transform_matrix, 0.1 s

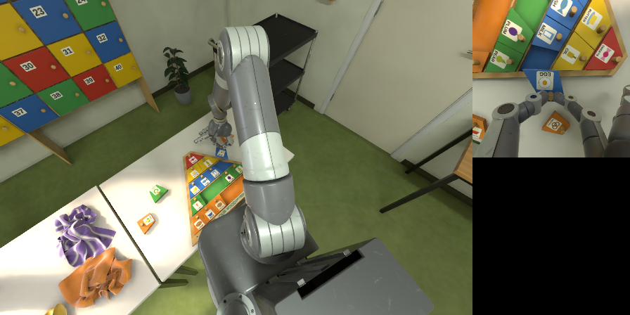R 577 -75 93, -6 8 -99, 72 70 1, 6, tips 0 -17 175, 30 126 156, 0 13 178, -30 126 155. Base. Camera 1 126 947, 47 -24 -85, -45 -89 0
matrix: -0.693 0.719 -0.064 0.577 0.714 0.695 0.084 -0.075 0.105 0.012 -0.994 0.093; gripper: 0.006; thumb: 0.000 -0.017 0.175; index: 0.030 0.126 0.156; middle: 0.000 0.013 0.178; ring: -0.030 0.126 0.155
base: 0.000 0.000 0.000

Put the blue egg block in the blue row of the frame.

matrix: -0.926 0.365 -0.093 0.554 0.362 0.931 0.050 -0.058 0.105 0.012 -0.994 0.092; gripper: 0.000; thumb: 0.000 0.003 0.166; index: 0.030 0.127 0.156; middle: 0.000 -0.018 0.161
